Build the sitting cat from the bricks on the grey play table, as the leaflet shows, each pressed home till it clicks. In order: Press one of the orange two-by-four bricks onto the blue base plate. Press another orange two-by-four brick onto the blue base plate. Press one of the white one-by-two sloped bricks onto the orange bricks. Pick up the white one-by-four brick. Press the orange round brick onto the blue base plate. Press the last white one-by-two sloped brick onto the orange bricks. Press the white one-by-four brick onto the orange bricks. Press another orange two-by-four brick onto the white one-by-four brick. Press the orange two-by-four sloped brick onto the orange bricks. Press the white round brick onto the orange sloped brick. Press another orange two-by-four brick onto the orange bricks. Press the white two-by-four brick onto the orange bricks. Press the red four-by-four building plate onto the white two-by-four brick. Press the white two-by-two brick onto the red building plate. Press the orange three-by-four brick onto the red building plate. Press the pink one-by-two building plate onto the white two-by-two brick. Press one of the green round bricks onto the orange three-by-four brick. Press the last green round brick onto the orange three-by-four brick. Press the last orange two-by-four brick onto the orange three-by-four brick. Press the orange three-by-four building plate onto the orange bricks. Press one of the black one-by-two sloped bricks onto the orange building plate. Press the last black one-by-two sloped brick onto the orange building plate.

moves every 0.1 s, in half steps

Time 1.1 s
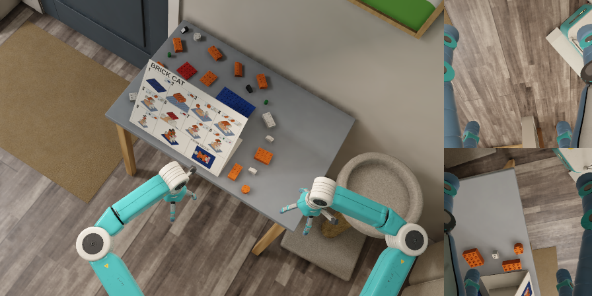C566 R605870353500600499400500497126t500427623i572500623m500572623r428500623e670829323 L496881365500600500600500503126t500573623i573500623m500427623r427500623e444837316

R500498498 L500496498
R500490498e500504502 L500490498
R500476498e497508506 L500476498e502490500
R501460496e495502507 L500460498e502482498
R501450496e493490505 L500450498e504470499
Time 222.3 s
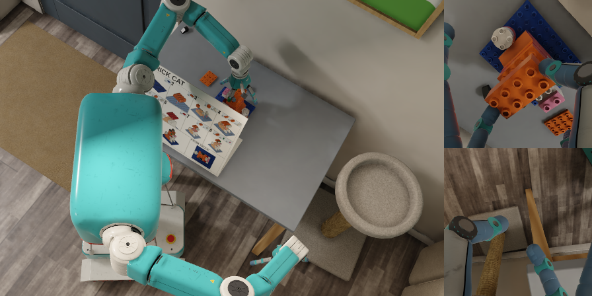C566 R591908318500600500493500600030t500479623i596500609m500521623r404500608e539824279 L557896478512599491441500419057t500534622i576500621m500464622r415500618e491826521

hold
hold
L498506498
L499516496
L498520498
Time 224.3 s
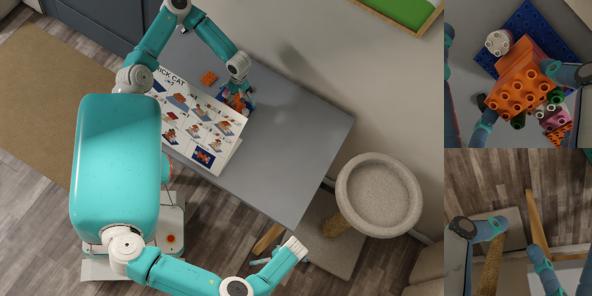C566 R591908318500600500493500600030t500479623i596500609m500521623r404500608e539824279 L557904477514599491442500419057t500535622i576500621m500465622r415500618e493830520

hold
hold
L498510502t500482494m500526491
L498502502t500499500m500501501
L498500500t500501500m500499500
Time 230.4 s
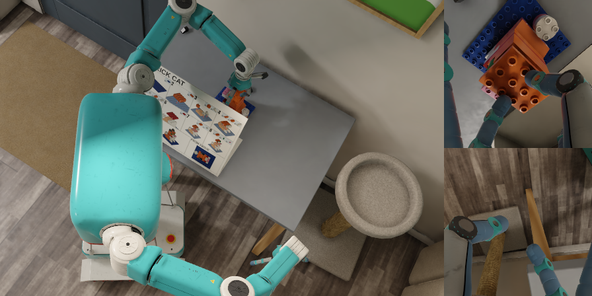C566 R592908318500600500494500600030t500479623i596500609m500521623r404500608e539824279 L555896479500600500581500442023t500518623i580500620m500481622r419500620e497826518

Le502508500
L498500500
hold
hold
hold
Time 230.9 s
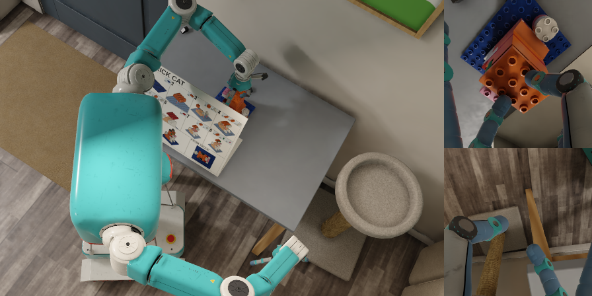C566 R591908318500600500493500600030t500479623i596500609m500521623r404500608e539824279 L556897479500600500581500442023t500518623i580500620m500481622r419500620e497827518

L496498501498500498500
L496500501497500495500
L496500499
L498502500
L498504500
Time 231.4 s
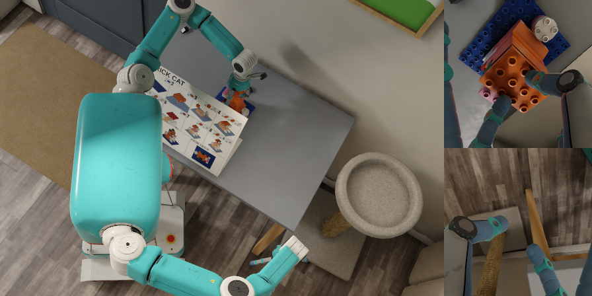C566 R591908318500600500493500600030t500479623i596500609m500521623r404500608e539824279 L555898479502600498581498442023t500518623i580500620m500481622r419500620e496827519

L498506500
hold
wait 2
L498510500
L498520500
L498528502500500500500
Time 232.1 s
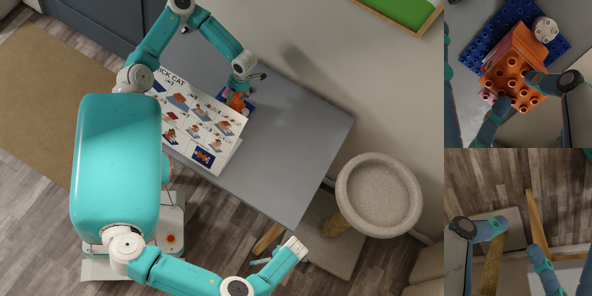C566 R591908318500600500493500600030t500479623i596500609m500521623r404500608e539824279 L555899479503600499581497442024t500517622i580500620m500481622r419500620e496828519

L498532502
L498530502
hold
hold
L498514502i499500500
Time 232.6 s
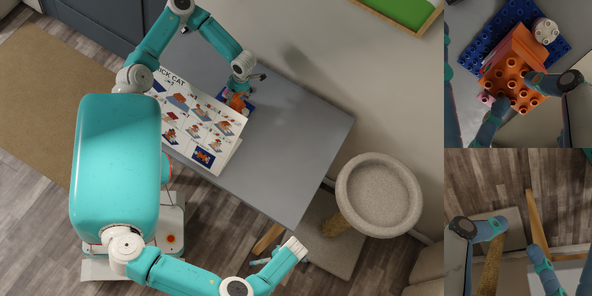C566 R591908318500600500493500600030t500479623i596500609m500521623r404500608e539824279 L555900479503600499581497442024t500517622i580500620m500480621r419500620e496828519

L498504502t500495498i503500498m500510498
L498500502t500500499i510500494m500503500r492500494
L498500502t500503501i515500490m500498501r487500491
L498498500t500503501i513500490m500497501r487500491
L498494500t500503501
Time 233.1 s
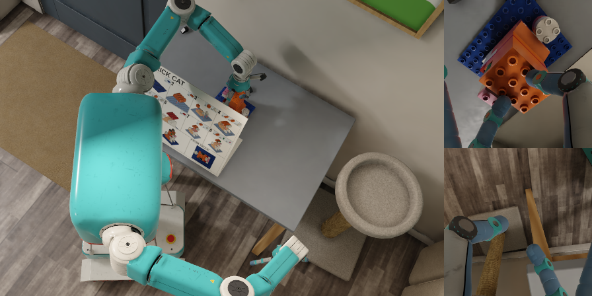C566 R591908318500600500493500600030t500479623i596500609m500521623r404500608e539824279 L555899479502600499581498442026t500520623i593500611m500480622r409500613e496828519

L500484500t500504501i503500497m500496502r496500497
L501472504500496500500i502500498m500498501r496500496
L511470516500476500500t500501500i502500498
L521478530500454500500t500499500i504500497m500502500
L529496542500440500500t500495498i503500497m500507497r498500498
